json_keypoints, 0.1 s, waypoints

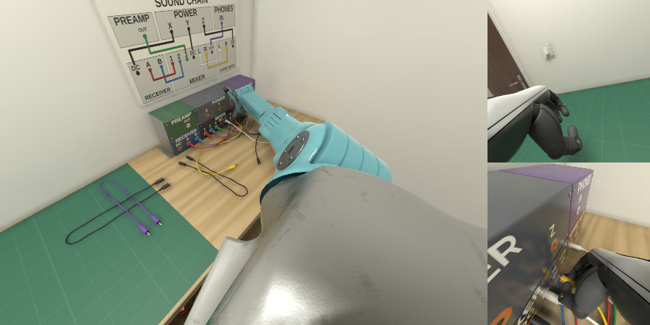R 451 -781 13, 56 12 -82, -29 -90 -33, 0, tips 19 39 105, 18 60 107, 6 46 62. L 525 242 119, 38 -28 -88, -90 -32 -29, 12, tips 17 -28 107, 17 -66 108, 6 -44 74. Base. Head -68 45. Camera 111 -75 512, 26 -66 -71, -93 -37 0
{"right": {"points": [384.1, -795.4, 112.2, 453.7, -771.7, 16.8, 448.0, -789.7, 10.2], "thumb": [19.2, 39.2, 105.4], "index": [18.1, 59.8, 107.2], "middle": [6.3, 45.8, 61.6]}, "left": {"points": [479.4, 275.8, 224.6, 510.9, 236.9, 114.4, 539.6, 247.0, 123.6], "thumb": [17.5, -28.1, 106.7], "index": [17.5, -66.2, 107.8], "middle": [6.0, -43.6, 73.8]}, "base": [0.0, 0.0, 0.000], "head": [-1.187, 0.785]}

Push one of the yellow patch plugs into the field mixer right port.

{"right": {"points": [386.7, -797.9, 115.1, 456.2, -774.3, 19.6, 450.5, -792.3, 13.1], "thumb": [19.6, 51.0, 98.1], "index": [20.2, 48.1, 101.1], "middle": [6.4, 45.2, 61.1]}, "left": {"points": [479.5, 275.2, 224.9, 510.7, 236.5, 114.6, 539.4, 246.3, 123.8], "thumb": [16.6, -27.1, 106.8], "index": [17.1, -66.4, 107.6], "middle": [5.7, -43.9, 73.8]}, "base": [0.2, 0.7, 0.000], "head": [-1.175, 0.785]}
